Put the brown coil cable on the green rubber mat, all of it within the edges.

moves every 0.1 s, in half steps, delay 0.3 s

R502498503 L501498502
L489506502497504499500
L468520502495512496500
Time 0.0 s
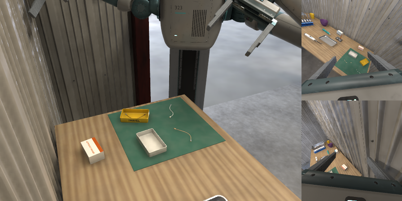C531 R419531442491541409410537525128e388515580 L554554425435551443424458550128e663574456

R501498502 L438542505491522494500
L411560503489532491489
L393574505485540488500
L385580504484544487484
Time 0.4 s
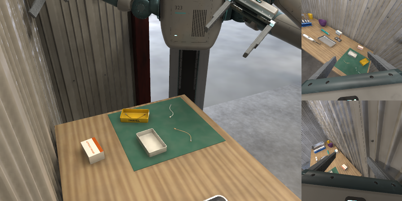C531 R419531443491541409410537525128e388515580 L552556425434551445425460553128e662575456

L385582507484544487500
L385582507484544487483
L386584508482544488500
L387586507482544488483e429538487
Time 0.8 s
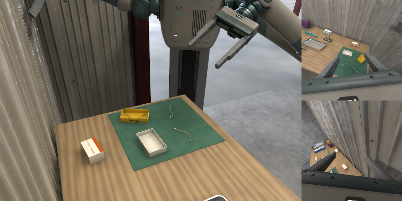C531 R419531442491541409411537525128e388515580 L535568425427552456436470571101e653583453

L389588506483544489500e430534489
L392590507485542488485
L393592505484542487500
L396594506482544488500
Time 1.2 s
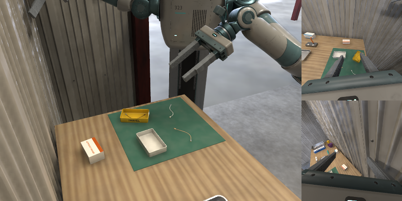C531 R419531442491541409411537525128e388515580 L516582426421554470454481587067e641591451

L405590505483542489500
L420584505486538490500
L438572505489530491500
L456558503491522494500
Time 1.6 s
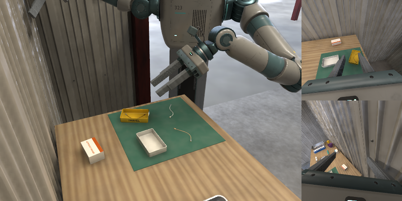C531 R419531442491541409411537525128e388515580 L498597427420558485476492597052e629595449

L473538503492514496500
L488520500496508498500
L497506502
hold
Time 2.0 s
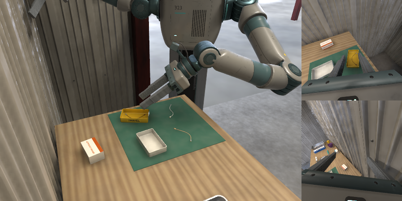C531 R419531442491541409411537525128e388515580 L487609427421561495492499600052e619597448

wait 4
L504496502
L505496504
hold
hold
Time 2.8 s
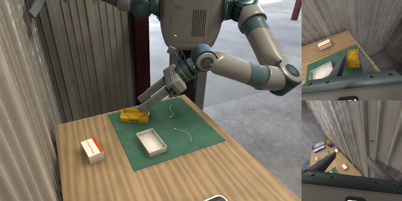C531 R419531442491541409410537525128e388515580 L486611427421562496495500600052e617598448

hold
L500500500500500500462
L494508499
L486520497
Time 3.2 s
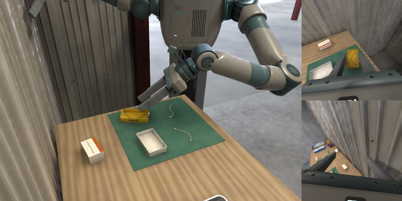C531 R419531442491541409410537525128e388515580 L486611428421562496495500600052e618598448

L477534498
L470544498
L473544499
L481538500
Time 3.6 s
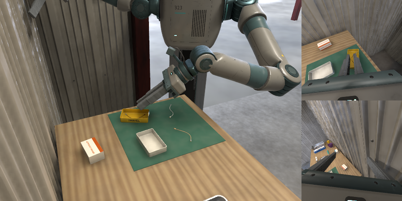C531 R419531442491541409410537525128e388515580 L485613427421562496495500600014e617598448

L491530501
L498526501
L501518502
L501512502
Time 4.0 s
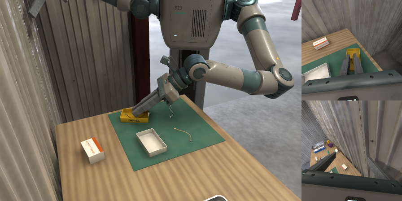C531 R419531442491541409411537525128e388515580 L481620427421562496495500600014e613602449

L501506502
hold
hold
L503504501500500500486
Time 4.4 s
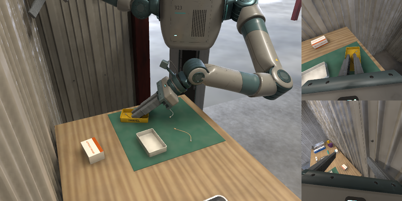C531 R419531442491541409410537525128e388515580 L480623427421562496495500600014e613604451

hold
hold
L503504501
L503502501
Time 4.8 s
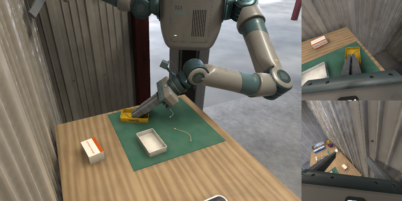C531 R419531442491541409411537525128e388515580 L480623427421561496495500600000e613604451

L502492503
L503478505
L502464513
L500454522
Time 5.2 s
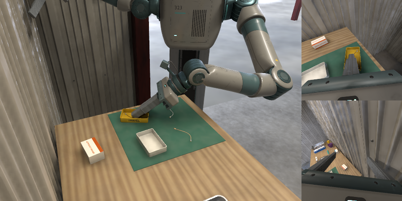C531 R419531442491541409410537525128e388515580 L480623427421561496495500600000e613604451

L500450529
L500446529
L502440521
L502438513
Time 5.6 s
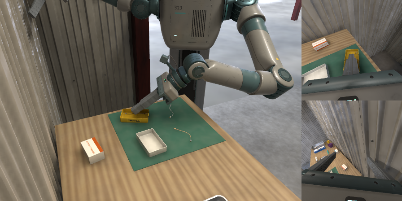C531 R419531442491541409410537525128e388515580 L480618429421561496495500600000e613602450

L502444506
L502454503
L501470502
hold
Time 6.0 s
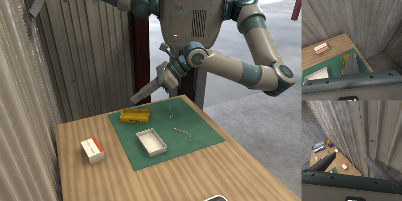C531 R419531442491541409410537525128e388515580 L480609432421561496495500600000e612598448

hold
hold
hold
hold
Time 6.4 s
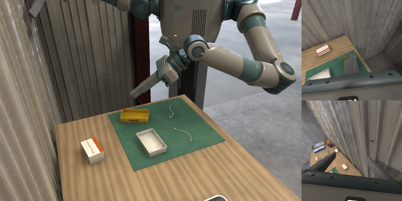C531 R419531442491541409411537525128e388515580 L480604432421562496495500600000e611595446

hold
hold
hold
hold
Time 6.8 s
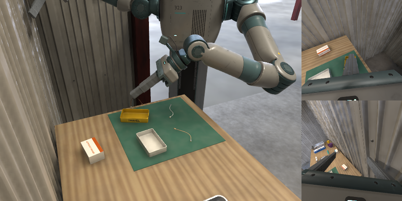C531 R419531442491541409410537525128e388515580 L480604432421561496495500600000e611595446

hold
hold
hold
hold
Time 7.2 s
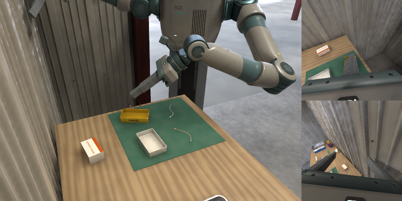C531 R419531442491541409410537525128e388515580 L480604432421561496495500600000e611595446

hold
hold
hold
hold
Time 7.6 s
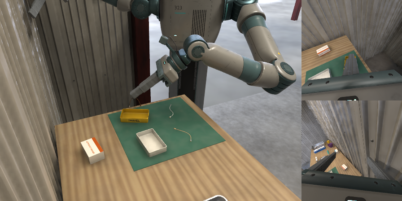C531 R419531442491541409410537525128e388515580 L480604432421561496495500600000e611595446

hold
hold
hold
hold
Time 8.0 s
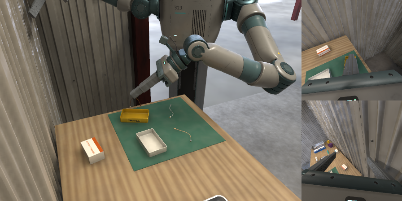C531 R419531442491541409410537525128e388515580 L480604432421561496495500600000e611595446

L520496494
L541496485
L568500472
L588504463
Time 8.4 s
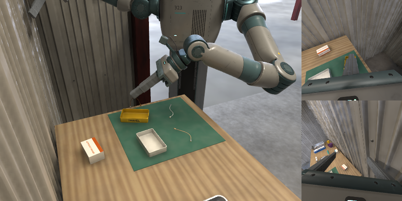C531 R419531442491541409410537525128e388515580 L480604432421561496495500600000e611595446

L598516460
L596528461
L573540466
L548546471
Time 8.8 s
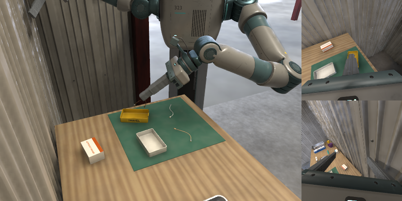C531 R419531442491541409410537525128e388515580 L490604427421561496495500600000e619595447

L525550472
L512550468
L507548464
L505544463
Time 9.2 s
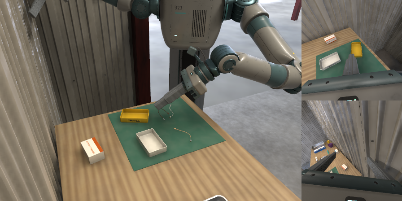C531 R419531442491541409410537525128e388515580 L501611422421561496495500600000e630597450

L506540465
L505532471
L504522481
hold
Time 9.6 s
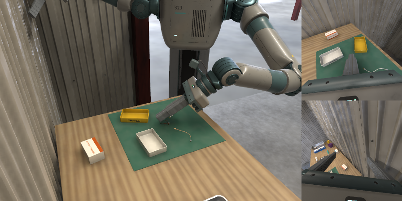C531 R419531442491541409411537525128e388515580 L502619416421561496495500600000e630600452

hold
hold
L503498501500498500518
hold
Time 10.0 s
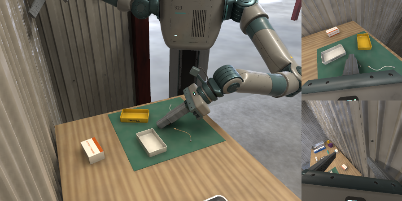C531 R419531442491541409410537525128e388515580 L503623412421561496495500600000e630602452

hold
L502498503
hold
L504486502
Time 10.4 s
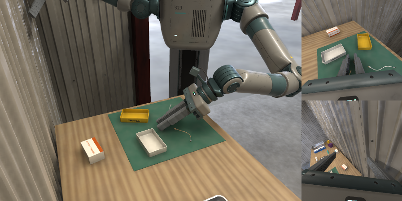C531 R419531442491541409410537525128e388515580 L503623412421561496494500600018e630602452

L507470503
L517444501
L528422503500500500532
L543402503
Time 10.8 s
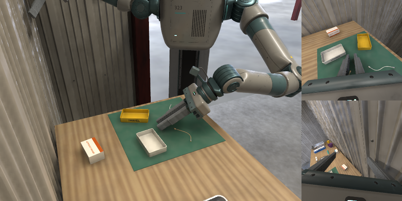C531 R419531442491541409410537525128e388515580 L503622412421561496494500600018e630602452

L552392506500502500540
L554398505500502500540
L551414505500502500540
L537442505500500500538
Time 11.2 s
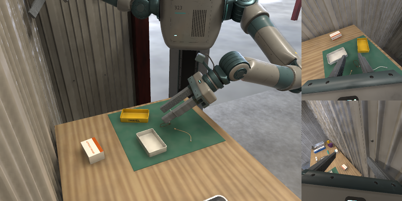C531 R419531442491541409410537525128e388515580 L507610412421562495494500600064e633597450

L522466505
L509486503
hold
hold
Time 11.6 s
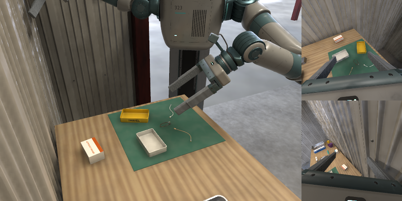C531 R419531442491541409410537525128e388515580 L514597413421562496494500600128e638589449

hold
hold
hold
hold
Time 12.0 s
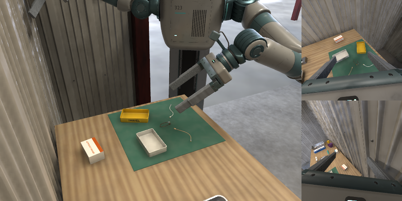C531 R419531442491541409411537525128e388515580 L515596413421562496494500600128e639588449

hold
hold
hold
hold
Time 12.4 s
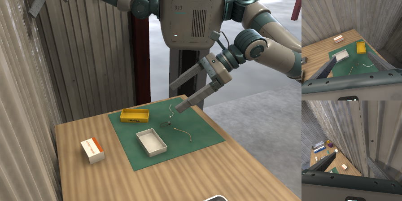C531 R419531442491541409410537525128e388515580 L515596413421562496494500600128e639588449

hold
hold
hold
hold
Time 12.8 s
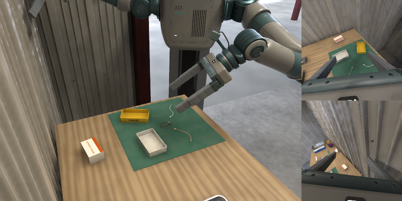C531 R419531442491541409410537525128e388515580 L515596413421562496494500600128e639588449

hold
hold
hold
hold
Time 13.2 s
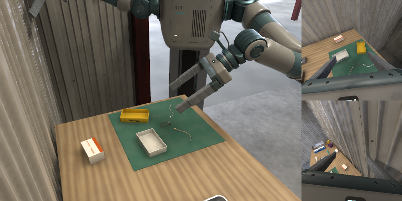C531 R419531442491541409410537525128e388515580 L515596413421562496494500600128e639588449

done
